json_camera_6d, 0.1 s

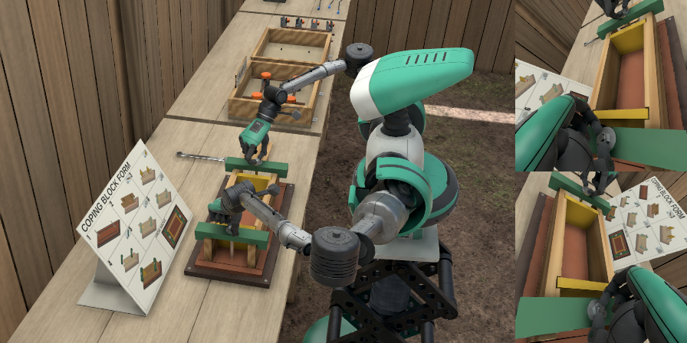R -6 -31 1850, -3 82 57, -65 42 -63, 5, tips 18 32 107, 18 59 109, 7 44 66, -9 41 58, -21 40 53. L -75 159 1570, -2 83 55, 38 52 -77, 5, tips 18 -31 107, 18 -58 108, 7 -43 66, -10 -40 59, -21 -40 53. Base. Camera 1148, 3 -83 -56
{"right": {"position": [-0.006, -0.031, 1.850], "rotation": [0.759, 0.386, -0.524, -0.651, 0.417, -0.634], "gripper": 0.005, "thumb": [0.018, 0.032, 0.107], "index": [0.018, 0.059, 0.109], "middle": [0.007, 0.044, 0.066], "ring": [-0.009, 0.041, 0.058], "little": [-0.021, 0.040, 0.053]}, "left": {"position": [-0.075, 0.159, 1.570], "rotation": [0.925, -0.191, 0.330, 0.380, 0.517, -0.767], "gripper": 0.005, "thumb": [0.018, -0.031, 0.107], "index": [0.018, -0.058, 0.108], "middle": [0.007, -0.043, 0.066], "ring": [-0.010, -0.040, 0.059], "little": [-0.021, -0.040, 0.053]}, "base": [0.000, 0.000, 0.000]}

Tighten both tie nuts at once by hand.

{"right": {"position": [-0.004, -0.030, 1.850], "rotation": [0.491, 0.505, -0.710, -0.871, 0.262, -0.416], "gripper": 0.000, "thumb": [0.018, 0.035, 0.103], "index": [0.019, 0.049, 0.104], "middle": [0.007, 0.044, 0.064], "ring": [-0.010, 0.041, 0.058], "little": [-0.021, 0.041, 0.051]}, "left": {"position": [-0.074, 0.158, 1.572], "rotation": [1.000, 0.004, 0.031, 0.024, 0.554, -0.832], "gripper": 0.000, "thumb": [0.017, -0.035, 0.103], "index": [0.019, -0.050, 0.104], "middle": [0.007, -0.043, 0.064], "ring": [-0.010, -0.041, 0.057], "little": [-0.021, -0.040, 0.053]}, "base": [0.000, 0.000, 0.000]}
